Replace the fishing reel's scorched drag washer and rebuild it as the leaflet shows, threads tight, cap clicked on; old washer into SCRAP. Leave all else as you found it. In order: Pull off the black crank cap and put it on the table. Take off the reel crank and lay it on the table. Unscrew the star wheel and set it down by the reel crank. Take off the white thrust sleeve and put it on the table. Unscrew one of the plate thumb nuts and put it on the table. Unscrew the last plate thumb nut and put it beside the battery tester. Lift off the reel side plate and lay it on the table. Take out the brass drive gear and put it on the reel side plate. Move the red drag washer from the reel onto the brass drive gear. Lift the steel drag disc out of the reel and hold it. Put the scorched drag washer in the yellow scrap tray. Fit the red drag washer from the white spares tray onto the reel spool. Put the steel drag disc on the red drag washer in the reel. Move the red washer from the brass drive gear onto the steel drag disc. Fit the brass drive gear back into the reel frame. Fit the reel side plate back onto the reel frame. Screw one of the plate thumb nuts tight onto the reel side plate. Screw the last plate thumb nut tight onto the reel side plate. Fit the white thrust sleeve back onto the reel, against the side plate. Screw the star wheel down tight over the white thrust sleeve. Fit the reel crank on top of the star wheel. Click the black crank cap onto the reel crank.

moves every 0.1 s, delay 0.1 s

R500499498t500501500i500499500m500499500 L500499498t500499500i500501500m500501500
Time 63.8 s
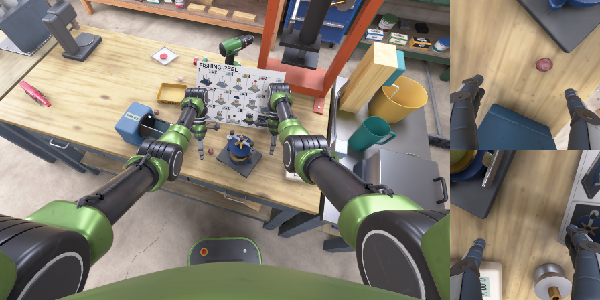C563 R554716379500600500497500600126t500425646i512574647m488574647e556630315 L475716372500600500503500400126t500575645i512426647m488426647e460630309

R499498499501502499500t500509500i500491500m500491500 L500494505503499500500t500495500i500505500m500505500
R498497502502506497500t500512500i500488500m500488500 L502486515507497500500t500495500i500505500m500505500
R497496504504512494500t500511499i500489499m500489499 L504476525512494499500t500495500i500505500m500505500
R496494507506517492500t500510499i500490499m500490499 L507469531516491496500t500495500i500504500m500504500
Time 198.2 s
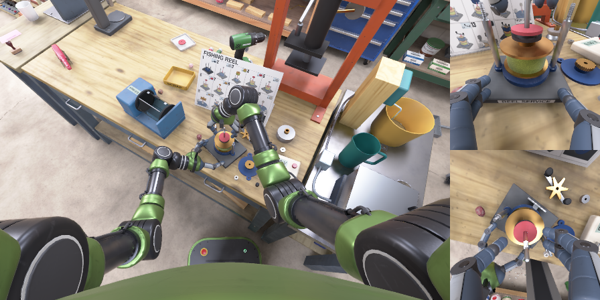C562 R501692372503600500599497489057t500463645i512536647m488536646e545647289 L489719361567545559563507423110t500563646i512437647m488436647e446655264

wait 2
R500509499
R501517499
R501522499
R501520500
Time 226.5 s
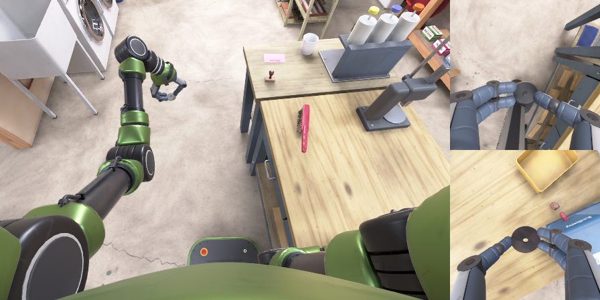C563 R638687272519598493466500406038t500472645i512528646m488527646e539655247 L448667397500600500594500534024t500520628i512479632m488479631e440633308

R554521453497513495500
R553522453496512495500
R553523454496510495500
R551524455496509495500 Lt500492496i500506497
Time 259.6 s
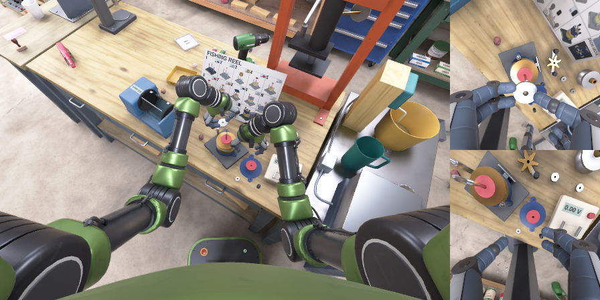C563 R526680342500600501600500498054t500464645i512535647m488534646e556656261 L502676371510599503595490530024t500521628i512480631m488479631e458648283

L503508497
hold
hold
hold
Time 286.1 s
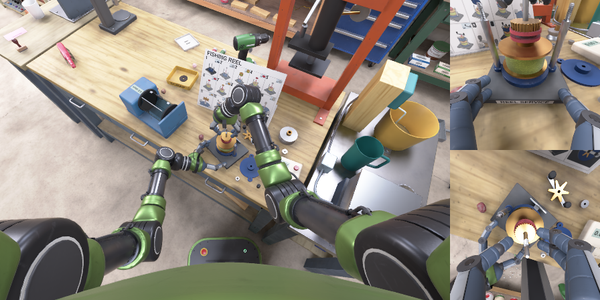C562 R503686370503600500600497493041t500471645i512529646m488529646e546648288 L491719360567545559563508423110t500564645i512437647m488438646e447655263

R537482467500513499500
R543507461499514500500
R545529460499515500500
R544543461499515500500
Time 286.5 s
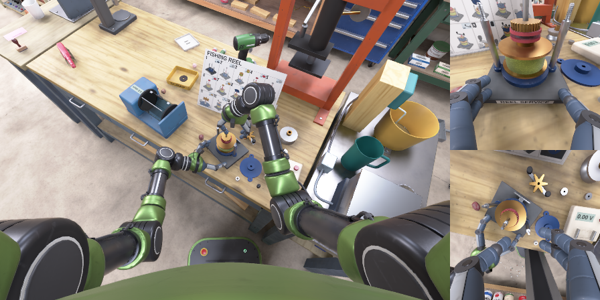C562 R515681361503600500598497479045t500469645i512530646m488530646e552653276 L491718360567545559563508423110t500564645i512437647m488438646e447655263

R539552465500515499500
R534557469500514499500
R526559476500513499500
R518558483500512500500
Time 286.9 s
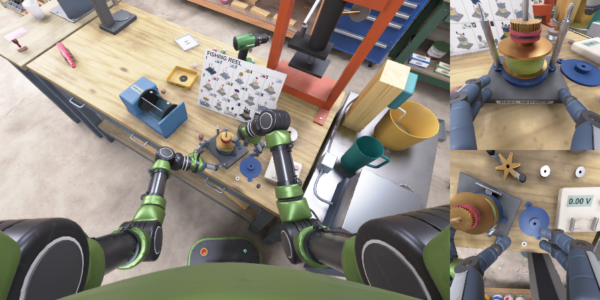C562 R527697350503600499593497463045t500468645i512530646m488530646e556656260 L491719360567545559563508423109t500564645i512437647m488438646e446655264

R511549491500509500500
R505538496500506500500
R502524498
hold
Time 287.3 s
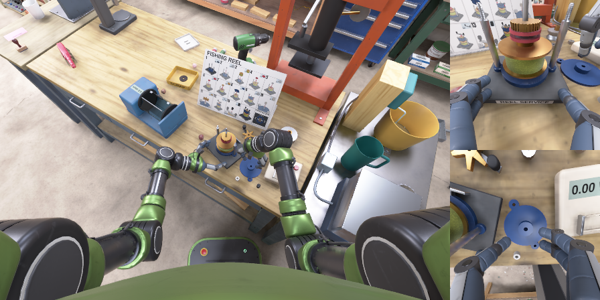C562 R531712347503600498589497455045t500468645i512530646m488530646e557657255 L491719360567545559563508423109t500564645i512437647m488438646e446655264

hold
hold
hold
hold
hold
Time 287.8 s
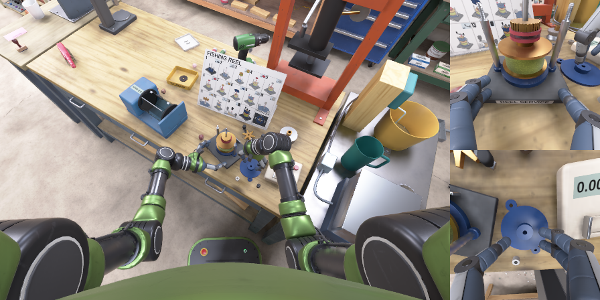C562 R531714347503600498589497454045t500468645i512530646m488530646e557657255 L491719360567545559563508423109t500564645i512437647m488438646e446655264

hold
R499508501
R499516501
R499521501
R499520501
R500514501
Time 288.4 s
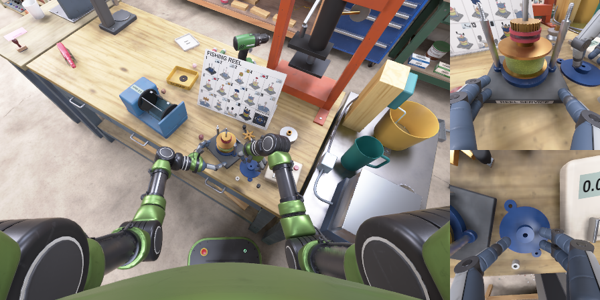C562 R531719347503600498589497454045t500468645i512530646m488530646e557657255 L491719360567545559563508423109t500564645i512437647m488438646e446655264

hold
hold
hold
R499500500
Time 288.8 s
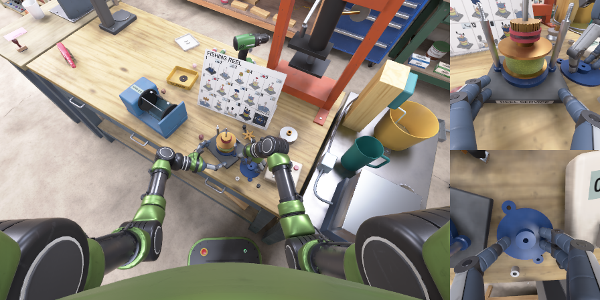C562 R531721347503600498589497454045t500468645i512530646m488530646e557657255 L491719360567545559563508423109t500564645i512437647m488438646e446655264

R499500500500500499500
hold
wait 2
Rt500503500i500496500m500497500
R499501500t500511500i500488500m500489500
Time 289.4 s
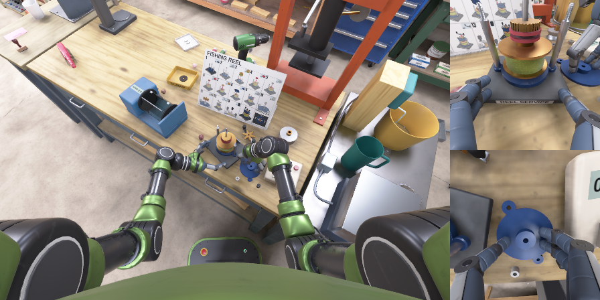C562 R531721347503600498589496454045t500468645i512530646m488530646e557657255 L491719360567545559563508423109t500564645i512437647m488438646e446655264

Rm500489500
Rt500510500i500490500m500490500
Rt500503499i500497499m500497499
R500500500t500509496i500493497m500493497
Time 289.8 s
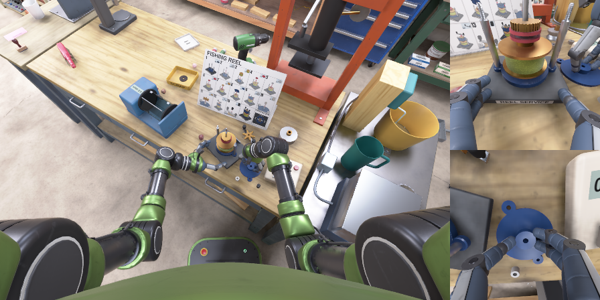C562 R531721347503600498589496454026t500478645i512520647m488521647e557657255 L491719360567545559563508423109t500564645i512437647m488438646e446655264

R500493500t500516493i500488495m500488495
R499483501500499500500
R498467501500493500500t500516494i500487496m500487496
R497453502500487501500
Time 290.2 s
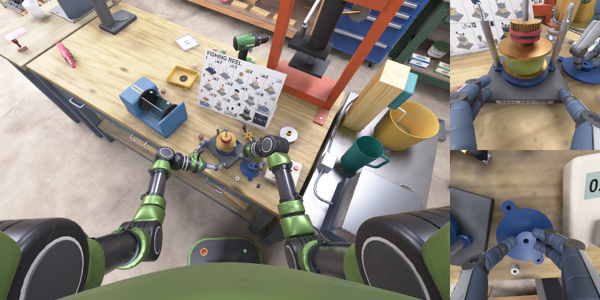C562 R531717347503600498590496456023t500480644i512519646m488520646e557657255 L491719360567545559563508423109t500564645i512437647m488438646e446655263

R493439506500480501500
R489432509500477501500
R483430514500474500500
R477431519500474501500
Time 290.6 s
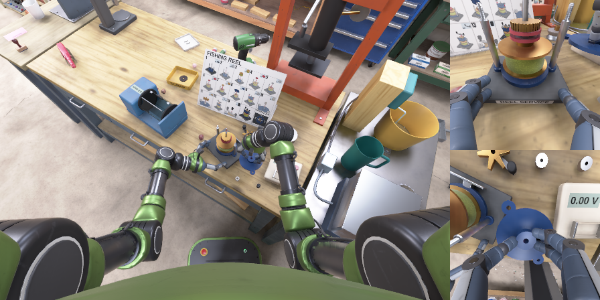C562 R528698349502600500597497477023t500480644i512519646m488520646e556656262 L491719360567545559563508423109t500564645i512437647m488438646e446655264

R470436526500473501500
R463442531499473501500
R458449537499473501500
R454456540500474500500
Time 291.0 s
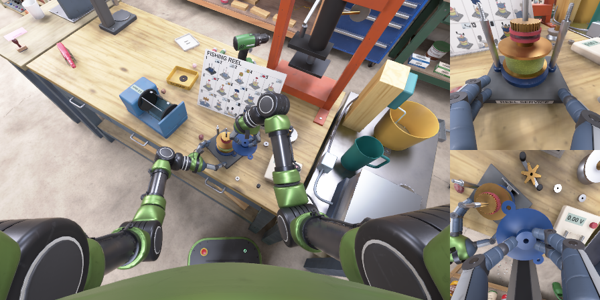C562 R520681356502600500600498502023t500480644i512519646m488520646e553653274 L491719360567545559563508423109t500564645i512437647m488438646e446655264

R455468539500476501500
R458480535500479501500
R470497525500485501500
R482509514500490501500
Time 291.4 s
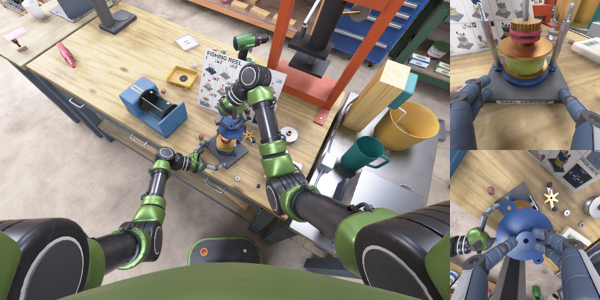C562 R506672368501600500596499527023t500480644i512519646m488520646e546645293 L491719360567545559563508423110t500564645i512437647m488438646e447655263

R492512506
hold
hold
hold
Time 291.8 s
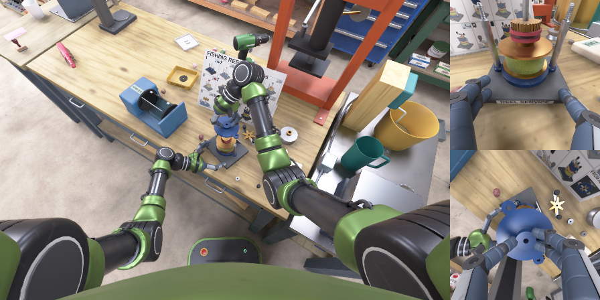C562 R503674370500600500594500533023t500480644i512519646m488520646e543643297 L491718360567545559563508423110t500564645i512437647m488438646e447655263

hold
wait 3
R499504500501500498500
R499509499502499496500
R499513499t500515495i500486495m500486496
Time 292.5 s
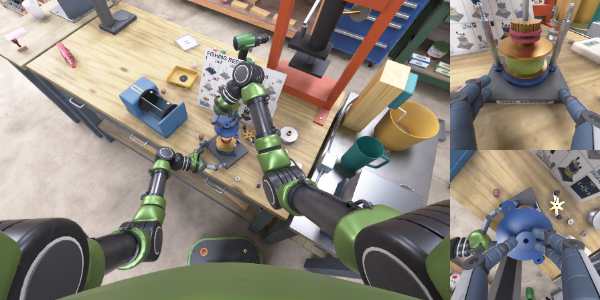C562 R503676370502600501594498533023t500480644i512519646m488520646e543643297 L491719360567545559563508423110t500564645i512437647m488438646e446655263

R499515499
R499517500
R499518500500500499500
R500517500
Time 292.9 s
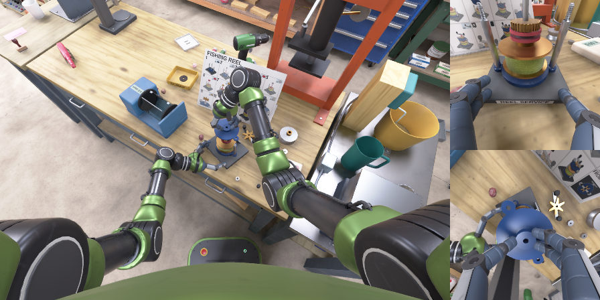C562 R503681370504600502594496534023t500480644i512519646m488520646e543644296 L491719360567545559563508423110t500564645i512437647m488438646e447655263

R500516500
R500517500
R500517500
R500513500
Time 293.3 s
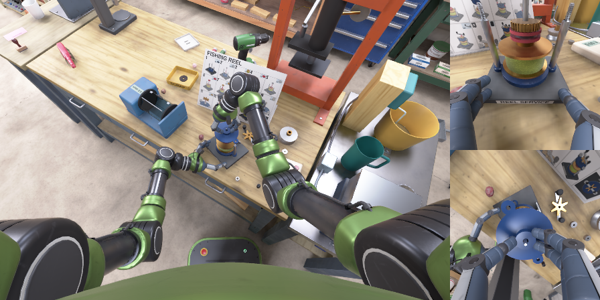C562 R503686370504600502594495534023t500480644i512519646m488520646e543644295 L491719360567545559563508423110t500564645i512437647m488438646e447655263

hold
hold
hold
hold
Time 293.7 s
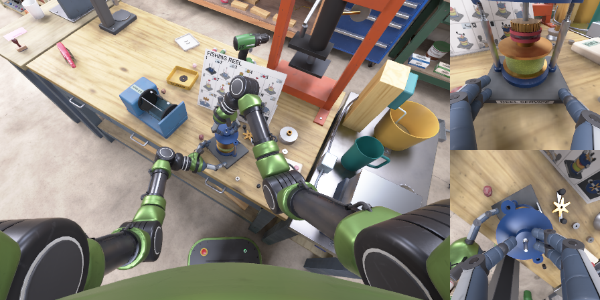C562 R503688370504600502594495534023t500479644i512519646m488520646e544644294 L491718360567545559563508423110t500564645i512437647m488438646e447655263

R499500500501500499500
R498501499501500497500
R498504499
R498507500
R499509500
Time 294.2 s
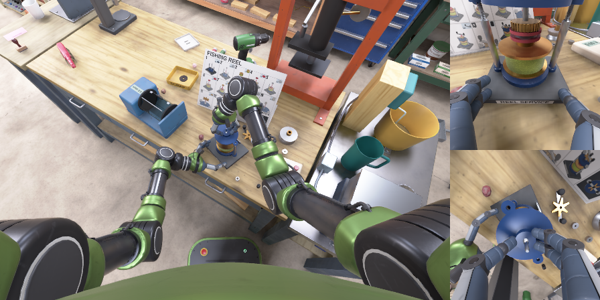C562 R503689370507600503594493534023t500479644i512519646m488520646e543645294 L491719360567545559563508423110t500564645i512437647m488438646e447655263

R500510500
R500509500
R500508500
hold
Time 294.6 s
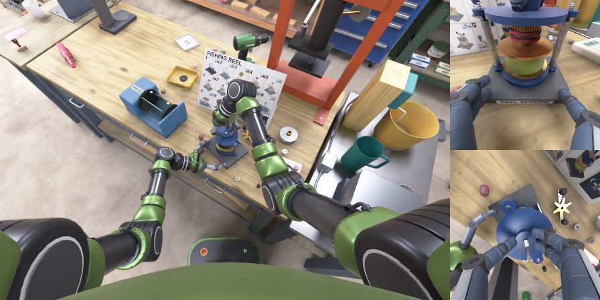C562 R503692370507600503594492534023t500479644i512519646m488520646e543645294 L491719360567545559563508423110t500564645i512437647m488438646e447655263

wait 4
Rt500512496i500490497m500490497
R499498500t500504499i500497499m500496499
R499492500t500499500i500501500m500501500
R500483500t500498500i500502500m500502500
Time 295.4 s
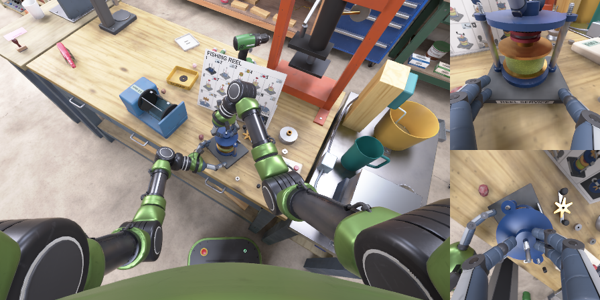C562 R503692370507600503594493534025t500478645i512520646m488521646e543645294 L491718360567545559563508423110t500564645i512437647m488438646e447655263

R501469500t500497500i500503500m500503500
R505458500t500497500i500504500m500504500
R518458501500499500500t500497500i500505500m500504500
R532467503499499501500t500497500i500504500m500503500
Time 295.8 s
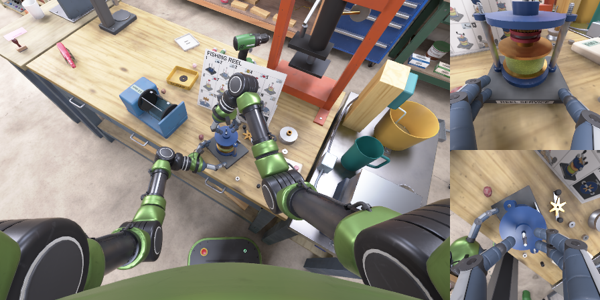C562 R505681371507600503594493534033t500475645i512524646m488525646e543644295 L491719360567545559563508423110t500564645i512437647m488438646e447655263

R546490505499499501500t500498501i500503500m500502500
R554512506499499501500t500498501
R556531506
R555541505499498501500
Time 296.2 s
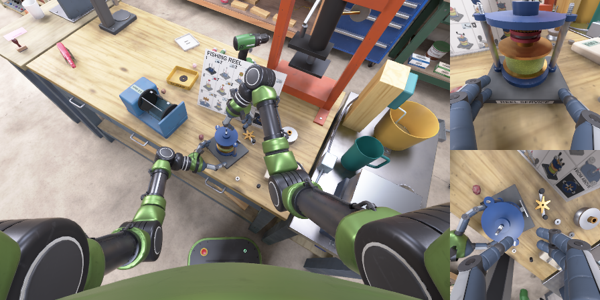C562 R520681372505600502593494535038t500472645i512527646m488526647e549645295 L491719360567545559563508423110t500564645i512437647m488438646e446655263

R553547505
R552549505
R550551505500498500500
R549551505
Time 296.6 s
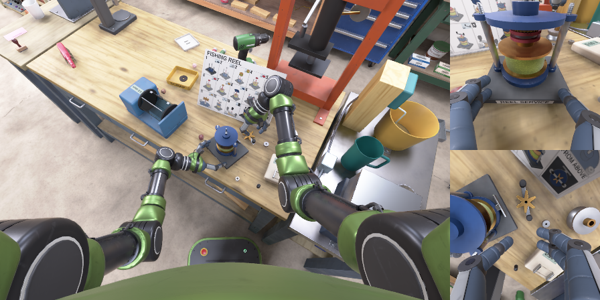C562 R534694374504600502593495536038t500472645i512527646m488527647e554646294 L491719360567545559563508423109t500564645i512437647m488438646e446655263

R544549504
R538544504500499500500
R526537502
R516530501
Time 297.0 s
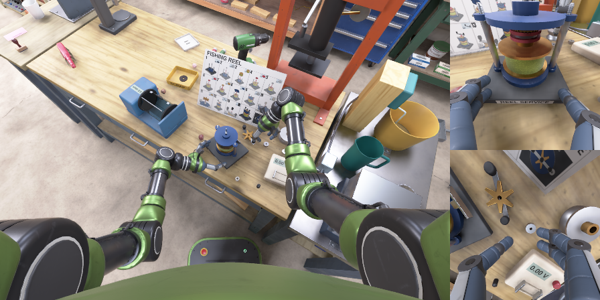C562 R549711376504600501592496538038t500472645i512527646m488527647e559645296 L491719360567545559563508423109t500564645i512437647m488438646e446655263

R507520500
R502510500
hold
hold
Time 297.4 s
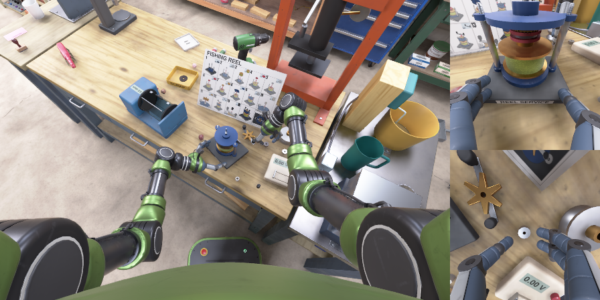C562 R551716376504600502592496538038t500472645i512527646m488527647e560644297 L491719360567545559563508423109t500564645i512437647m488438646e446655263

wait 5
R499508500
R498516500500500501500
R498520500
R498518501
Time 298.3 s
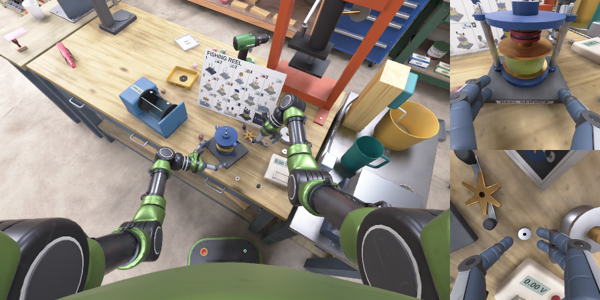C562 R550718376504600501592496538038t500472645i512527646m488527647e560644298 L491719360567545559563508423109t500564645i512437647m488438646e446655263

R499513500
hold
hold
hold
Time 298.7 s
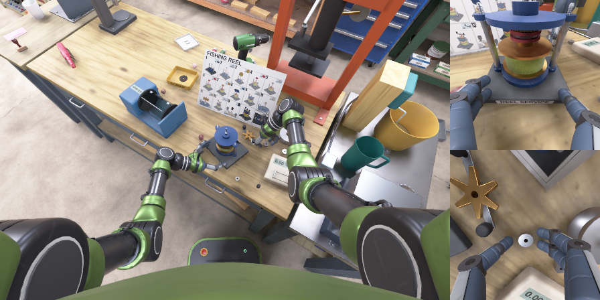C562 R550722376503600502592497538038t500472645i512527646m488527647e560643299 L491719360567545559563508423109t500564645i512437647m488438646e446655263

hold
Rt500508500i500492500m500492500
R499501500t500512500i500489500m500488500
Rt500512500i500488500m500488500
Rt500502500i500499500m500499500
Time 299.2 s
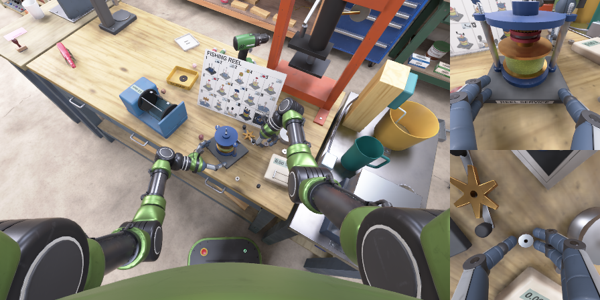C562 R550723376503600502592497538022t500480646i512519647m488519647e560643299 L491719360567545559563508423109t500564645i512437647m488438646e446655263

Rt500506497i500496498m500496498
Rt500511495i500493497m500491496
Rt500514494i500489496m500488495
R499498500
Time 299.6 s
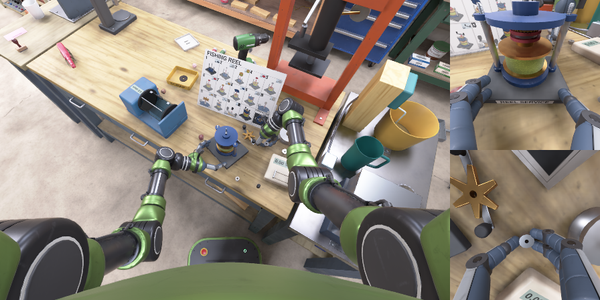C562 R550723376503600502592497538015t500485644i512516646m488517646e560643299 L491718360567545559563508423109t500564645i512437647m488438646e446655263

R499492500t500511496m500489496
R497484502
R489473510500497500500
R478465520500495500500
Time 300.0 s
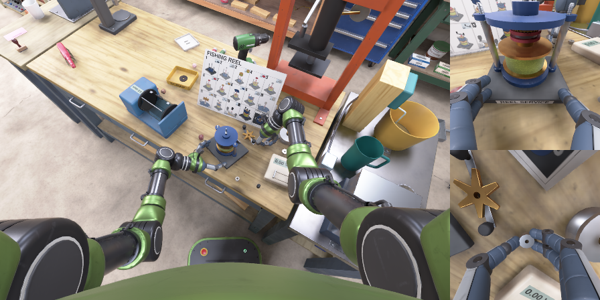C562 R549719376503600502592497539014t500485644i512515645m488516646e560643299 L491719360567545559563508423109t500564645i512437647m488438646e446655263

R467461532500493500500
R458460539499492500500
R452460541499491500500
R447459538500491500500
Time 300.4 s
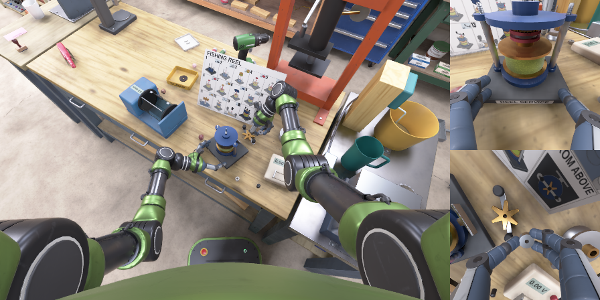C562 R538707387503600501589497546014t500485644i512515645m488516646e555635310 L491719360567545559563508423109t500564645i512437647m488438646e446655263

R443458529500491500500
R440458518500491500500
R438458503500491500500
R438459490500491500500
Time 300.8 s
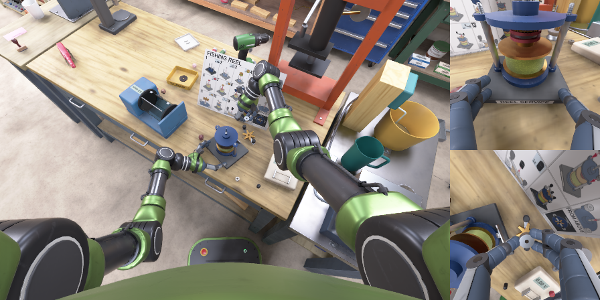C563 R520694394503600502584497554014t500485644i512515645m488516646e547626318 L491718360567545559563508423110t500564645i512437647m488438646e446655263

R439461478500491500500
R441465470500492500500
R446471469500492500500
R454479471500493500500
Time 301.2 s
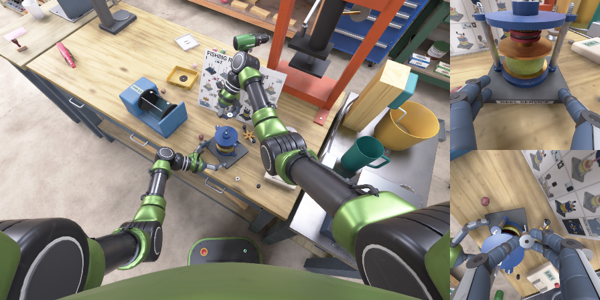C563 R504684388503600502579496561014t500485644i512515645m488516646e541628315 L491718360567545559563508423110t500564645i512437647m488438646e447655263

R467492479
R480504487
R490508494
hold
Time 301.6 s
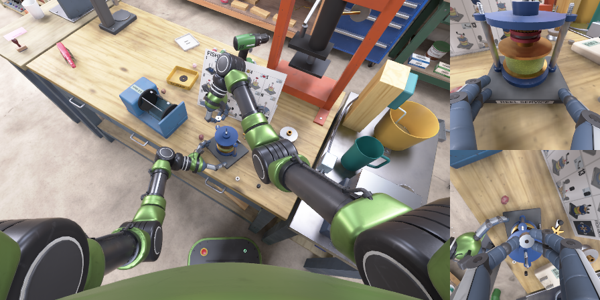C562 R494682381503600502576496565014t500485644i512515645m488516646e535631311 L491719360567545559563508423110t500564645i512437647m488438646e447655263

R499503499
hold
hold
hold
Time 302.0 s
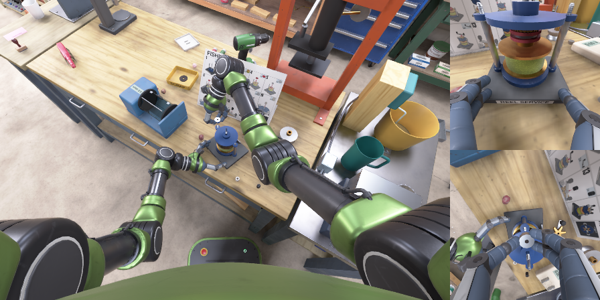C562 R494682381503600502576496565014t500485644i512515645m488516646e535631310 L491719360567545559563508423110t500564645i512437647m488438646e447655263

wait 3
R499510500502499500500
R499519500504499500500
R499522499
R499518500
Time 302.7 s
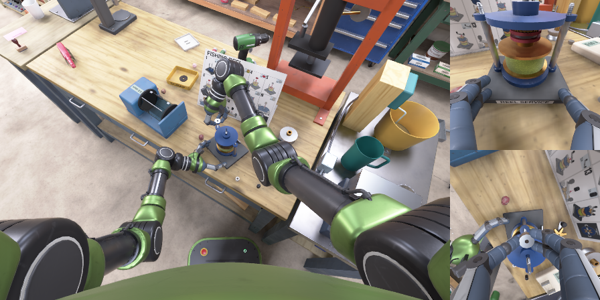C562 R493686381503600505575495566014t500485644i512515645m488516646e536632309 L491718360567545559563508423110t500564645i512437647m488438646e447655263

R499513500
R499511500
R500510500
R500509500
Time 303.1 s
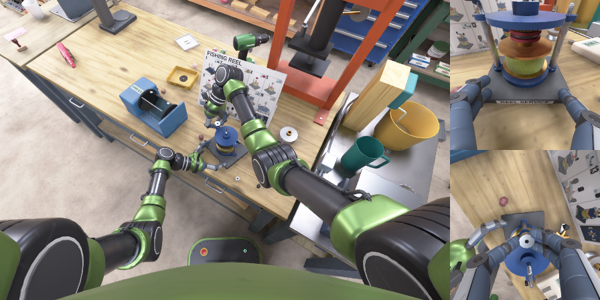C562 R493690381503600506575494566014t500485644i512515645m488516646e536633309 L491719360567545559563508423110t500564645i512437647m488438646e447655263

R500506500
hold
hold
hold
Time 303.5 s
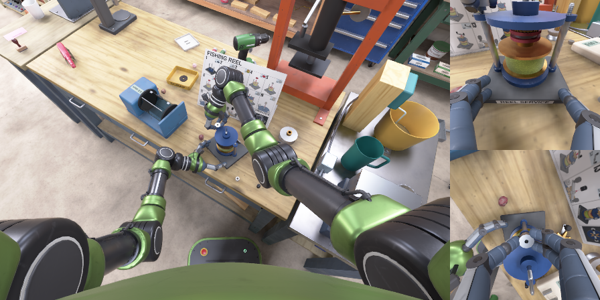C562 R493692381503600506575494566015t500484644i512515645m488516646e536633309 L491719360567545559563508423110t500564645i512437647m488438646e447655263

hold
Rt500505498i500495498m500495498
R500499500t500501500i500500501m500499500
R500496501497500501500t500499500i500502500m500501500
R501494502494500503500t500498500i500503500m500503500
R502494503494500503500t500497500i500504500m500504500
R503495506t500497500i500503500
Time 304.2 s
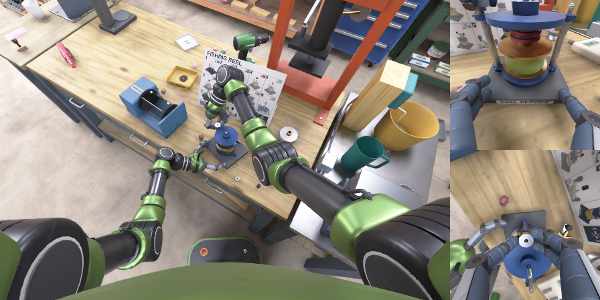C562 R494691381501600502575498566021t500481645i512518646m488519646e536631311 L491719360567545559563508423110t500564645i512437647m488438646e447655263

R501498513
R500499521t500499500
R505499526t500500499
R514500525
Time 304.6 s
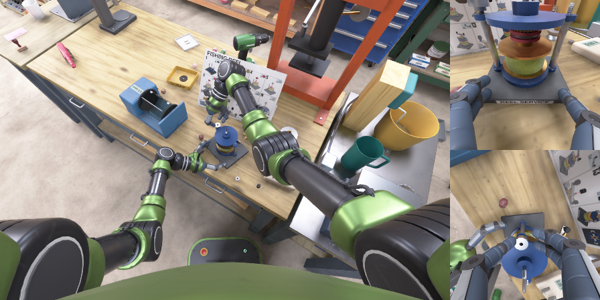C562 R494690386500600500575500566027t500477645i512520646m488521646e535625317 L491719360567545559563508423109t500564645i512437647m488438646e447655263

R525500515
R530501502t500502499
R525501486t500499501i500502500m500501500
R515501475t500498501i500503500
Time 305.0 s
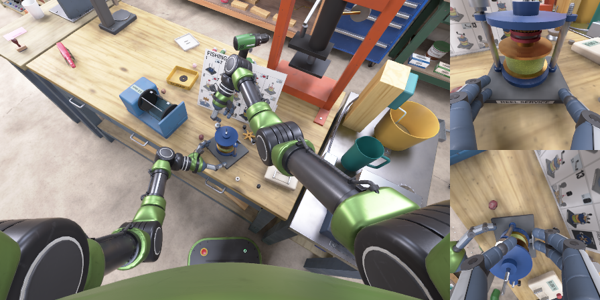C563 R501690389500600500575500566025t500479644i512520646m488521646e537623319 L491718360567545559563508423110t500564645i512437647m488438646e447655262

R499500471m500502500
R485500475i500502501
R475500486t500498501
R470500498
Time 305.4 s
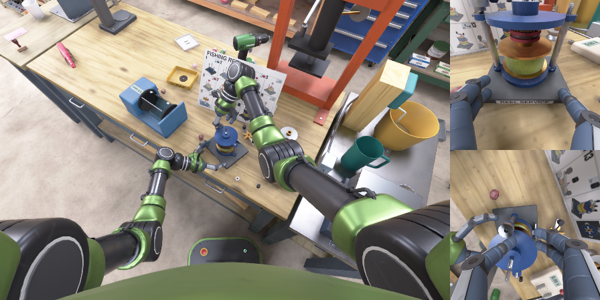C562 R500690381500600500575500566028t500479644i512523647m488523646e539632311 L491719360567545559563508422109t500563645i512437647m488438646e446655263

R474500513t500496501
R482500525t500497501
R498501529
R512500526
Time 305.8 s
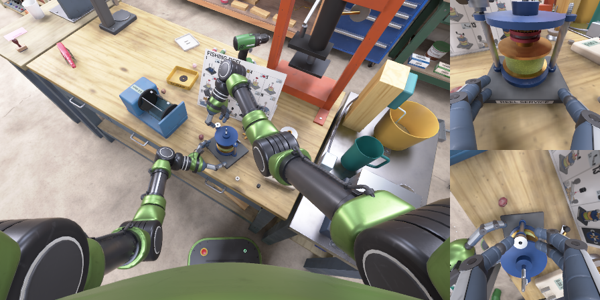C562 R494690385500600500575500566033t500474646i512523647m488523646e536627315 L491719360567545559563508423109t500564645i512437647m488438646e447655264

R524500515
R530500502t500502500
R526501486
R517501473
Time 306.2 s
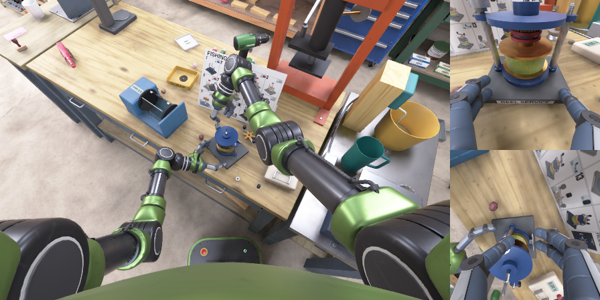C563 R502690389500600500576500566031t500475646i512524647m488523646e539624318 L491718360567545559563508423110t500564645i512437647m488439647e447655262

R500500470
R486500474
R474500485t500498500
R470500498
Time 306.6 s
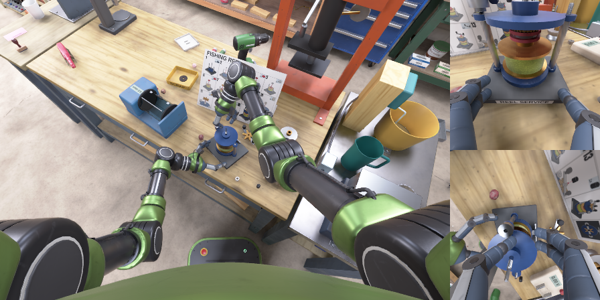C562 R500690381500600500575500566028t500478645i512524647m488523646e539632311 L491719360567545559563508422109t500563645i512437647m488438646e446655263

R474500513t500497500
R482500525t500497500
R498501529
R512500526
